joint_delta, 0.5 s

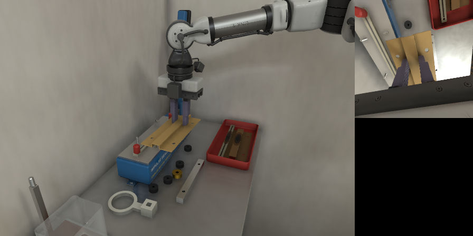R joints 51 106 -98 100 -75 80 116, 755 -18 143, -1 0 -100, -94 -33 1, 22. Torso joints 688. Base. Camera 345 405 428, 64 -64 -43, -71 -71 0

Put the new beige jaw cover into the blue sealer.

R395458470275488521364492 B500500500
